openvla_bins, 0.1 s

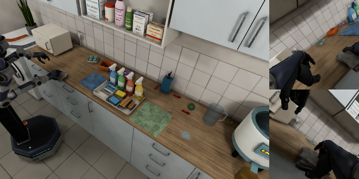R -784 -144 1755, 33 16 93, 47 -88 -2, 52, tips 16 1 124, 15 92 126, 6 44 74, -10 40 66, -21 39 59. L -911 -293 1756, 26 57 78, -74 64 -22, 23, tips 15 -20 124, 15 -73 125, 7 -44 74, -10 -40 66, -21 -39 59. Base. Camera 1197, 7 -71 -70

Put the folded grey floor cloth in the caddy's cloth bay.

128 130 130 128 128 128 137 128 128 128 128 128 128 128 128 128 128 128 128 128 128 128 128 128 128 128 128 128 61 128 128 128 128 128 128 128 128 128 128 128 128 128 128 128 128 128 128
